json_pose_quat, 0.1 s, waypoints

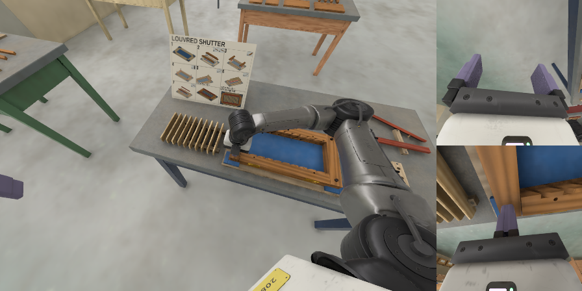R 413 -250 57, 0 0 -100, -76 -65 0, 0. L 501 323 290, 0 0 -100, 0 -100 0, 94. Base. Head -33 60. Camera 216 -37 589, 42 -27 -86, -55 -84 0
{"right": {"position": [0.413, -0.250, 0.057], "rotation": [0.000, 0.908, -0.420, 0.003], "gripper": 0.000}, "left": {"position": [0.501, 0.323, 0.290], "rotation": [0.000, 1.000, 0.001, -0.001], "gripper": 0.094}, "base": [0.000, 0.000, 0.000], "head": [-0.577, 1.046]}

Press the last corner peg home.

{"right": {"position": [0.411, -0.249, 0.041], "rotation": [0.001, 0.908, -0.420, 0.001]}, "base": [0.000, 0.000, 0.001], "head": [-0.572, 1.046]}
